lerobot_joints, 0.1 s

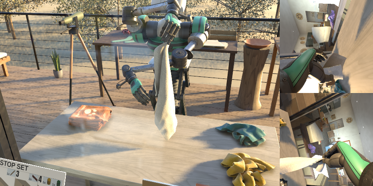R joints 120 -2 -86 66 63 -78 28, 562 113 1380, 45 -33 -83, 80 56 21, 0, tips 14 41 125, 22 53 127, 5 42 122, -12 47 122, -28 49 110. L joints 68 -14 -85 50 6 -110 52, 534 -10 1023, -2 75 -66, -98 -15 -14, 59, tips 15 -10 124, 21 -84 125, 4 -84 125, -12 -85 122, -27 -87 109. Torso joints 375. Base. Camera 1795 398 1733, -84 -30 -45, -32 95 -4
{"right_j1.pos": 119.5, "right_j2.pos": -1.6, "right_j3.pos": -86.4, "right_j4.pos": 66.0, "right_j5.pos": 63.0, "right_j6.pos": -78.5, "right_j7.pos": 28.0, "right_grip.pos": 0, "right_thumb_x.pos": 14.4, "right_thumb_y.pos": 41.0, "right_thumb_z.pos": 124.8, "right_index_x.pos": 22.0, "right_index_y.pos": 53.2, "right_index_z.pos": 126.5, "right_middle_x.pos": 4.5, "right_middle_y.pos": 42.3, "right_middle_z.pos": 122.3, "right_ring_x.pos": -12.5, "right_ring_y.pos": 46.7, "right_ring_z.pos": 121.6, "right_little_x.pos": -28.1, "right_little_y.pos": 49.0, "right_little_z.pos": 109.6, "left_j1.pos": 68.0, "left_j2.pos": -14.3, "left_j3.pos": -84.7, "left_j4.pos": 50.4, "left_j5.pos": 6.1, "left_j6.pos": -109.7, "left_j7.pos": 51.5, "left_grip.pos": 62, "left_thumb_x.pos": 14.8, "left_thumb_y.pos": -9.5, "left_thumb_z.pos": 124.2, "left_index_x.pos": 21.0, "left_index_y.pos": -84.0, "left_index_z.pos": 125.2, "left_middle_x.pos": 3.8, "left_middle_y.pos": -83.9, "left_middle_z.pos": 125.3, "left_ring_x.pos": -12.2, "left_ring_y.pos": -84.8, "left_ring_z.pos": 121.6, "left_little_x.pos": -27.5, "left_little_y.pos": -86.5, "left_little_z.pos": 109.4, "t1.pos": 375.5, "forward.pos": 0.0, "left.pos": 0.0, "turn_left.pos": 0.0}

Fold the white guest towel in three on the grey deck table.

{"right_j1.pos": 119.6, "right_j2.pos": -1.8, "right_j3.pos": -86.4, "right_j4.pos": 66.7, "right_j5.pos": 62.9, "right_j6.pos": -79.0, "right_j7.pos": 28.9, "right_grip.pos": 0, "right_thumb_x.pos": 21.0, "right_thumb_y.pos": 82.0, "right_thumb_z.pos": 101.1, "right_index_x.pos": 18.4, "right_index_y.pos": 26.1, "right_index_z.pos": 113.2, "right_middle_x.pos": 5.2, "right_middle_y.pos": 36.6, "right_middle_z.pos": 118.6, "right_ring_x.pos": -12.5, "right_ring_y.pos": 46.6, "right_ring_z.pos": 121.6, "right_little_x.pos": -27.9, "right_little_y.pos": 49.8, "right_little_z.pos": 109.6, "left_j1.pos": 69.1, "left_j2.pos": -16.0, "left_j3.pos": -85.4, "left_j4.pos": 46.0, "left_j5.pos": 8.4, "left_j6.pos": -108.6, "left_j7.pos": 53.7, "left_grip.pos": 62, "left_thumb_x.pos": 14.9, "left_thumb_y.pos": -9.2, "left_thumb_z.pos": 124.2, "left_index_x.pos": 21.0, "left_index_y.pos": -84.2, "left_index_z.pos": 125.2, "left_middle_x.pos": 3.8, "left_middle_y.pos": -84.0, "left_middle_z.pos": 125.4, "left_ring_x.pos": -12.2, "left_ring_y.pos": -85.0, "left_ring_z.pos": 121.7, "left_little_x.pos": -27.3, "left_little_y.pos": -85.6, "left_little_z.pos": 109.4, "t1.pos": 376.8, "forward.pos": 0.0, "left.pos": 0.1, "turn_left.pos": 0.0}
